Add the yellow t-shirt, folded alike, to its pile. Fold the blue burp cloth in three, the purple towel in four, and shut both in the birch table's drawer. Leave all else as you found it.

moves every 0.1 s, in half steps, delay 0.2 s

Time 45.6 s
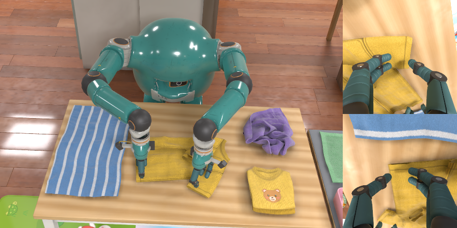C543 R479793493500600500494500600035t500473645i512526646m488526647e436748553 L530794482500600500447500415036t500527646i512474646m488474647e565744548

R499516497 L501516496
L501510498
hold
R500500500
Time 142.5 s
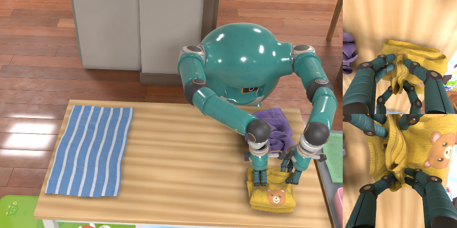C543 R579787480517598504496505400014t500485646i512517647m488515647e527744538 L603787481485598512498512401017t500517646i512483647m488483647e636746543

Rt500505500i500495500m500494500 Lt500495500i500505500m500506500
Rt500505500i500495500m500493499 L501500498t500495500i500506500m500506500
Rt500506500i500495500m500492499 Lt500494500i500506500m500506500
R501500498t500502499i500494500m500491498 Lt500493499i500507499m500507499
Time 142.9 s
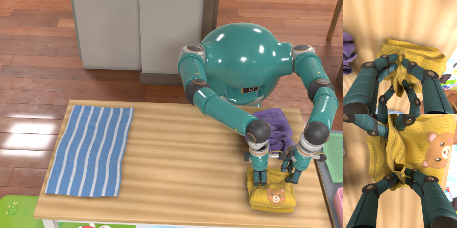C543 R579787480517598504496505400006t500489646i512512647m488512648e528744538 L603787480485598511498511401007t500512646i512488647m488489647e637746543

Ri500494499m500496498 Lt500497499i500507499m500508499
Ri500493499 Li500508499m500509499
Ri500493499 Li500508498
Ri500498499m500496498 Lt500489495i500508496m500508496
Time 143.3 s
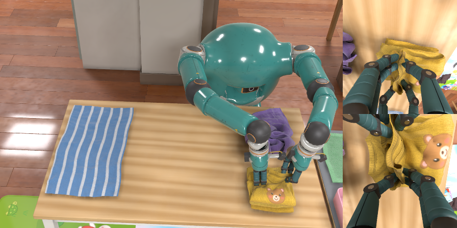C543 R579787480517598504496505400003t500489647i512508647m488511649e528745538 L603787480485598511498511401003t500511647i512491648m488492648e636746543

Rt500516493i500490495m500486495 Lt500475488i500517491m500518490
R500498500498500499500t500528484i500481489m500477489 L500498500498500499500t500464478i500525485m500526484
R500496500t500535477i500474484m500470484 L500496500496500500500t500462475i500528483m500529482
R500492500494500500500 L501492498491498501500
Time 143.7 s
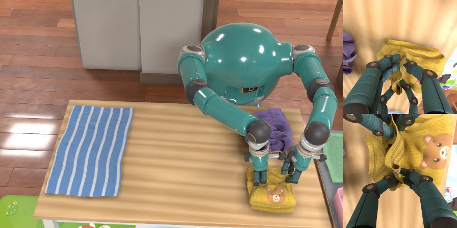C543 R579787480517598504496505400002t500489646i512505647m488511648e528745538 L603787480485598511498511401001t500512647i512494647m488495648e636746543

R501488498491500501500 L501490498489498500500i500527484
R499484497487500500500e479480505 L499484497485498501500
R499482497485502501500 L499482497482498502500
R501480498485502501500 L501480498480498501500
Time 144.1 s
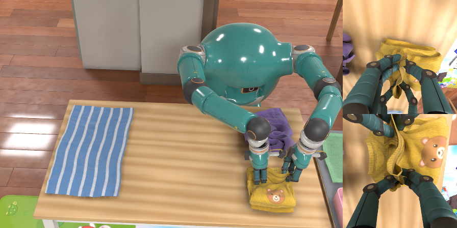C543 R579785480517599500496501400000t500491646i512504646m488509647e526743539 L603786480485599505499505400000t500511647i512495647m488495648e643744543

R501480496485500501500 L501480496480500501500
R499488497 L501486498487500501500
hold
hold
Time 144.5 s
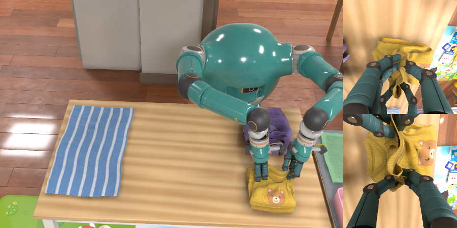C543 R579781479517598488495489401000t500491645i512504646m488509647e521739540 L603782479484598491500490400000t500511647i512495647m488495648e653742545

hold
hold
R500502511491502501500 L499502508492500499500
R499502521483502500500 L498504516484498498500
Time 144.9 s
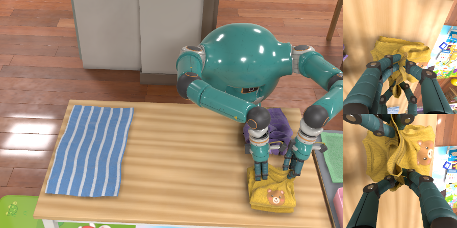C543 R579781479517598488495488401000t500491645i512504646m488509647e520739540 L603781479484598488500488401000t500511647i512495647m488495648e654741545

R496500522481502499500 L499506521481498499500
R497504520483502500500 L497506520481498499500
R498506516483502500500 L498508516483498500500
R497506514483500500500 L499506515483498500500
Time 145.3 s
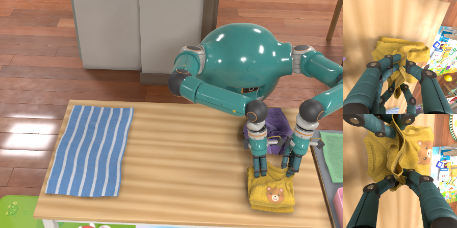C543 R578781482516596476494477403000t500491645i512504646m488509648e513737542 L603782482485596477501477403000t500511647i512495647m488495648e662741547

R496506511485500501500 L498506510485500501500e526492512
R497508507487500501500 L498508506487500501500
R499508504487502501500 L497510501485498501500
R497510501485502501500 L497512501485498501500
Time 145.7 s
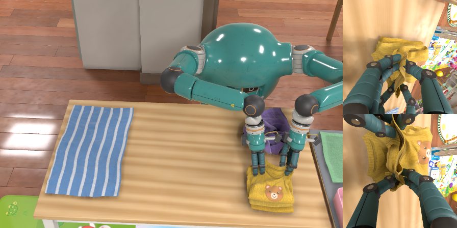C543 R578782485515592464493465407000t500491645i512504646m488510648e506736544 L602783484485593465502465406000t500511647i512495647m488495648e669740549

R497508501485500499500e486492508 L498510499487500501500
R497510501487500500500 L499512497487500500500
R498510499489500500500 L497512497489498500500
R498512499491502501500 L497510497491498501500
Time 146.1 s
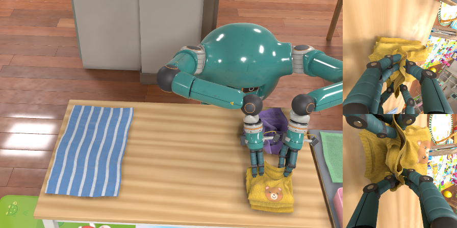C543 R577784485515588454492455411000t500492645i512504646m488510648e503735546 L601786484484588456503455411000t500511647i512496647m488495648e673740551

R499510497 L500510496494500500500
R499508497496500500500 L500510496496500500500
R498508495 L500510496
R498508495498500499500 L500508494498500499500
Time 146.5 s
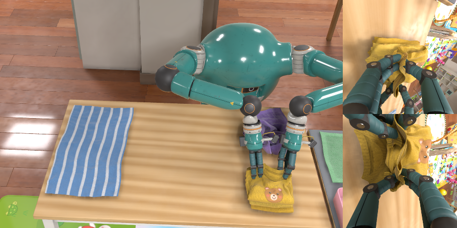C543 R577786484514585449492450414000t500492645i512504646m488510648e501735546 L601788483485585450503450413000t500511647i512496647m488495648e674741551

R500508496498500499500 L499508491496500499500
R500508496 L499508491
R498508493497500501500 L501508492
R499508491 L501506492
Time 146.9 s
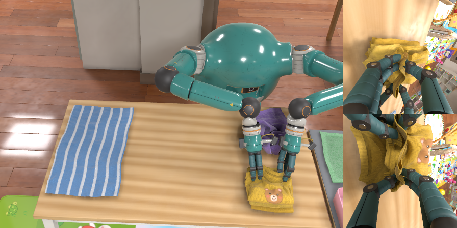C543 R577788483515584447492448415000t500492645i512505646m488510648e501736546 L601789482485584448503448414000t500511646i512496647m488495648e674742550

R499508491 L499506491497500501500
R499506491 L499506491
L500504494
hold
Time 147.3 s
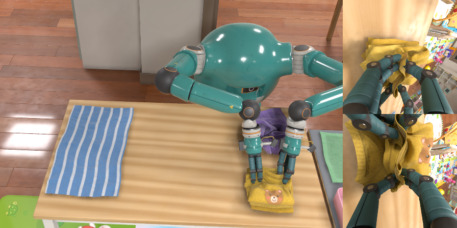C543 R577789482514583447492447415000t500492645i512505646m488510648e501737545 L601790480484584448504447415000t500511646i512496647m488495648e673743550

L501502498
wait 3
R499502502 L501502503
R500502506 L502502507
R501502509 L501502509
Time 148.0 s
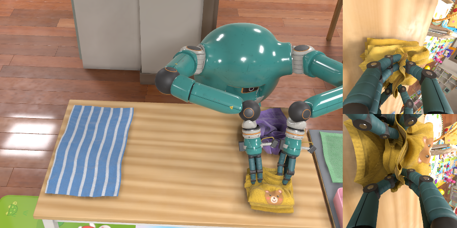C543 R577789481514583447492447415000t500492645i512505646m488510648e501737545 L601791480484584447504447415000t500511646i512496647m488495648e673743550

R501502509 L501502509
R500502511 L501502509
R500502511 L501502509
R501502509 L498502510
